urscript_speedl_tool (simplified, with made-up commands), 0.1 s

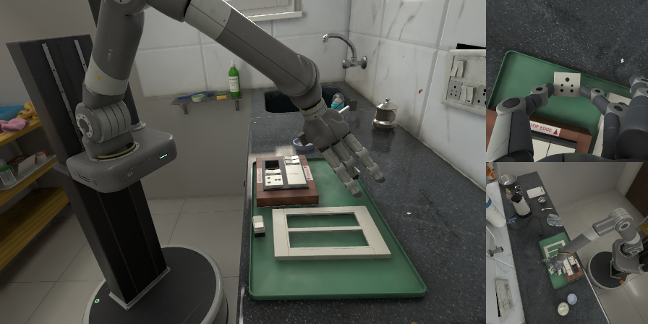R 233 382 653, 44 90 3, 21 -7 -98, 44, tips 0 -35 175, 30 114 165, 0 32 177, -30 111 168. Base. Camera 444, -4 46 88, 100 9 0

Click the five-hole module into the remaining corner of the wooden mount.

speedl(in_tool([0.015, -0.001, -0.030, 0.00, 0.00, 0.00]), a=5)
rq_move(205)
set_thumb([0.000, 0.000, 0.000])
set_index([0.000, -0.021, 0.016])
set_middle([0.000, 0.000, 0.000])
set_ring([0.000, 0.000, 0.000])
set_base([0.000, 0.000, 0.00])
